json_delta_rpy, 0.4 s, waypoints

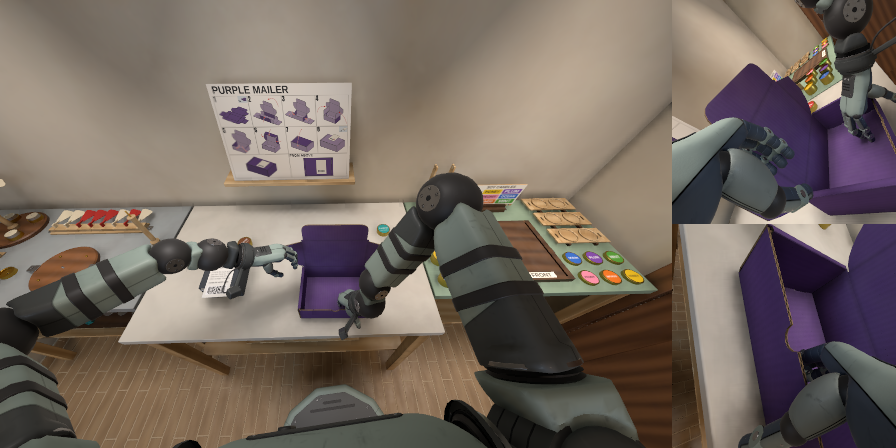R 373 -79 24, -18 -13 -97, 87 44 -22, 76, tips 13 -5 104, 19 85 106, 3 83 105, -11 84 102. L 460 91 177, 0 -30 -95, -39 88 -28, 30, tips 13 -18 104, 17 -61 105, 4 -60 105, -10 -61 102. Base. Camera 128 -8 727, 66 -8 -75, -11 -99 0

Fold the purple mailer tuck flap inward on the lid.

{"right": {"position": {"x": -0.9, "y": -1.5, "z": -9.0}, "rotation": {"roll": -0.7, "pitch": 1.9, "yaw": 0.0}, "grip": 0.99, "thumb": {"thumb_x": 0.0, "thumb_y": 0.8, "thumb_z": -0.6}, "index": {"index_x": 0.0, "index_y": -1.0, "index_z": -1.0}, "middle": {"middle_x": -0.8, "middle_y": 18.1, "middle_z": -2.0}, "ring": {"ring_x": 0.7, "ring_y": -0.4, "ring_z": -0.1}}, "left": {"position": {"x": 9.8, "y": 7.5, "z": 37.8}, "rotation": {"roll": -5.8, "pitch": 9.3, "yaw": 12.7}, "thumb": {"thumb_x": -0.1, "thumb_y": -0.1, "thumb_z": 0.0}, "index": {"index_x": 0.0, "index_y": -0.1, "index_z": 0.0}, "middle": {"middle_x": 0.0, "middle_y": 0.6, "middle_z": 0.7}, "ring": {"ring_x": 0.0, "ring_y": -0.2, "ring_z": 0.0}}}
